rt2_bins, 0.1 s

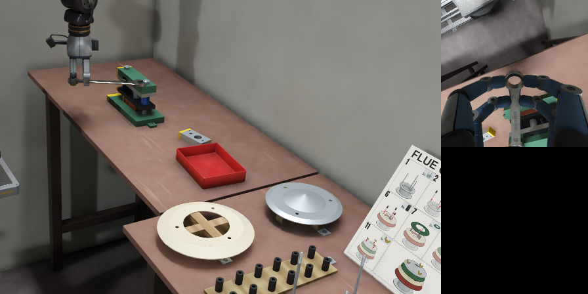R 656 120 980, 1 0 -100, 36 93 0, 20, tips 19 -17 130, 18 19 130, -18 14 130, -18 -13 130. Camera 25 -1435 1650, 54 71 -45, 83 -55 10

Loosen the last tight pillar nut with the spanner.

0 125 129 135 128 128 128 244 128 128 128 128 128 128 128 128 128 128 128 128
